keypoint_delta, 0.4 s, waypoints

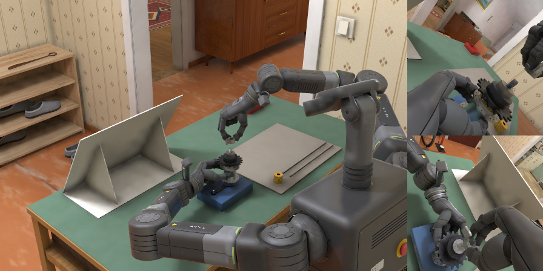R 90 783 1382, 0 100 0, -100 0 7, 10, tips 14 36 123, 24 64 125, 6 58 125, -10 43 56, -22 42 51. L 76 903 1374, 95 15 26, 27 0 -96, 34, tips 16 -23 124, 24 -72 126, 6 -72 125, -10 -43 56, -22 -42 51. Base. Camera 991, 0 49 87, 100 0 0

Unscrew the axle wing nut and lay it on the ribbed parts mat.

R531497542488500497511500507t503508498i499494499m500497499r500500500l501499501 L500500501497500513504500486t505463485i497521494m499517494r500500500l501500500 B500500500
